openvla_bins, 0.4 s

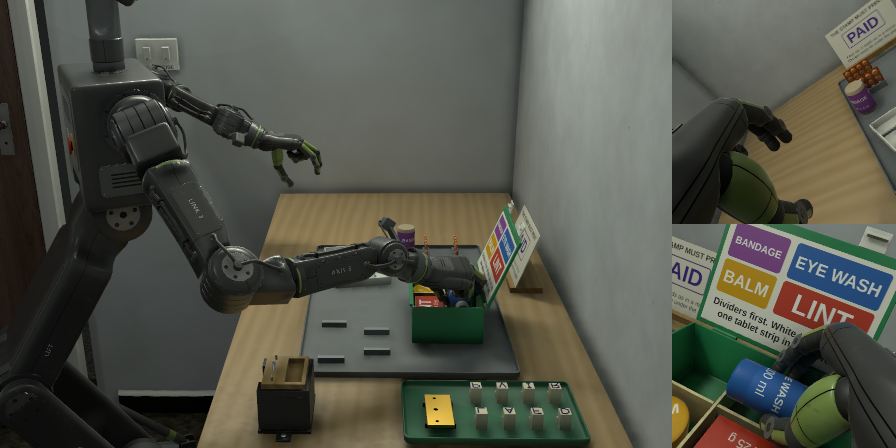R 244 138 1603, 30 65 70, 94 -34 -9, 36, tips 15 19 124, 24 72 125, 6 70 125, -10 43 56, -22 42 51. L -82 -121 2021, 43 84 34, -90 42 11, 58, tips 15 -10 124, 24 -83 125, 6 -83 125, -10 -40 66, -21 -39 60. Base. Camera 778, -2 -93 -35

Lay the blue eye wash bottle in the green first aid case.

127 128 127 126 129 129 57 128 126 129 128 130 128 127 129 128 128 128 128 128 128 128 128 128 128 128 128 128 155 128 128 128 128 128 128 128 128 128 128 128 128 128 128 128 128 128 128
